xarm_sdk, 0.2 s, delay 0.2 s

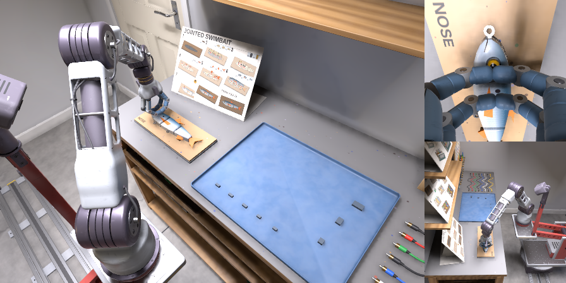R 730 393 53, 0 -13 -99, 100 1 0, 0, tips 19 -8 129, 18 4 129, -18 6 130, -18 -6 130. Base. Camera 290 -466 806, 44 54 -72, 70 -71 -9
arm.set_servo_cartesian([730.1, 392.9, 53.4, 179.9, 7.4, 90.5])
arm.set_gripper_position(0)
arm.move_thumb(18.6, -8.4, 129.3)
arm.move_index(18.4, 4.5, 129.0)
arm.move_middle(-18.4, 5.9, 130.5)
arm.move_ring(-18.4, -5.8, 130.3)
base.move(0.0, 0.0, 0.0)

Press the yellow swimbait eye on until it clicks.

arm.set_servo_cartesian([730.2, 393.2, 59.0, 179.9, 7.5, 90.5])
arm.set_gripper_position(1)
arm.move_thumb(18.5, -10.6, 129.9)
arm.move_index(18.4, 6.9, 129.0)
arm.move_middle(-18.4, 5.2, 128.6)
arm.move_ring(-18.4, -5.4, 128.4)
